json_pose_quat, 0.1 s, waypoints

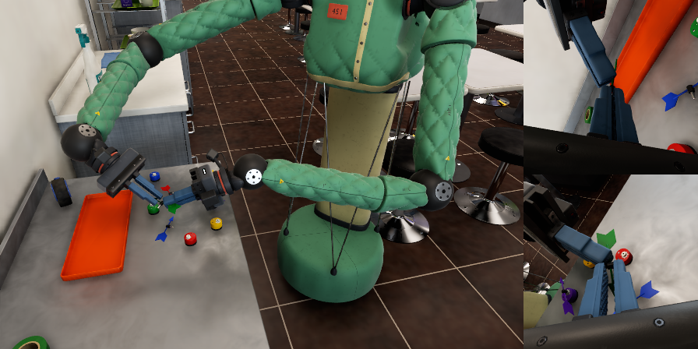R 838 -199 122, -18 81 -56, 95 0 -30, 9. L 824 -168 113, 70 -67 -25, -32 3 -95, 1. Camera 1257 354 639, -70 -43 -57, -52 85 0
{"right": {"position": [0.838, -0.199, 0.122], "rotation": [0.413, -0.673, -0.572, -0.220], "gripper": 0.009}, "left": {"position": [0.824, -0.168, 0.113], "rotation": [0.182, -0.382, 0.692, -0.585], "gripper": 0.001}}

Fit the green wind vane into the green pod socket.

{"right": {"position": [0.842, -0.223, 0.134], "rotation": [0.411, -0.673, -0.573, -0.223]}, "left": {"rotation": [0.180, -0.383, 0.691, -0.585], "gripper": 0.000}}
